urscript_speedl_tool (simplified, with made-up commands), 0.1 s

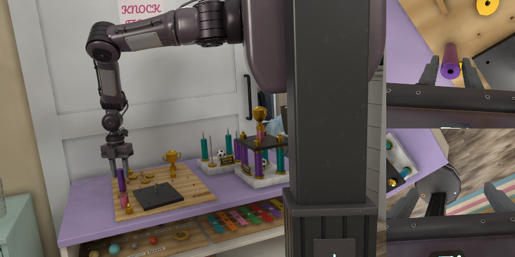R 494 124 1095, 0 100 0, 99 0 -12, 110. L -313 383 1094, 0 100 0, 96 0 -28, 38. Base. Camera 459, -2 21 98, 100 9 0

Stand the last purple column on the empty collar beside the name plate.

right: speedl(in_tool([0.000, 0.000, 0.000, 0.00, 0.00, 0.00]), a=5)
right: rq_move(0)
left: speedl(in_tool([0.000, 0.000, 0.000, 0.00, 0.00, 0.00]), a=5)
left: rq_move(211)
set_base([0.000, 0.000, 0.00])
